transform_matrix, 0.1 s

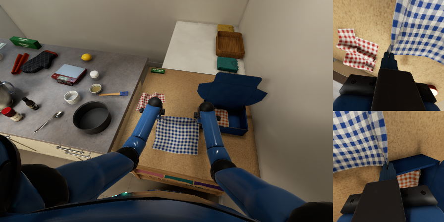R 612 -145 103, 27 -1 -96, 96 0 27, 2. L 614 123 104, 28 0 -96, -96 0 -28, 2. Base. Head 7 56. Camera 101 8 938, 55 7 -83, 12 -99 0
right matrix: 0.003 0.962 0.273 0.612 1.000 -0.001 -0.008 -0.145 -0.007 0.273 -0.962 0.103; gripper: 0.002
left matrix: -0.003 -0.960 0.279 0.614 -1.000 0.003 0.000 0.123 -0.001 -0.279 -0.960 0.104; gripper: 0.002
base: 0.000 0.000 0.000
head: 0.120 0.979

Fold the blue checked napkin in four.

right matrix: 0.003 0.952 0.306 0.626 1.000 -0.002 -0.003 -0.144 -0.002 0.306 -0.952 0.103; gripper: 0.005
left matrix: -0.003 -0.950 0.312 0.628 -1.000 0.004 0.005 0.124 -0.006 -0.312 -0.950 0.103; gripper: 0.000
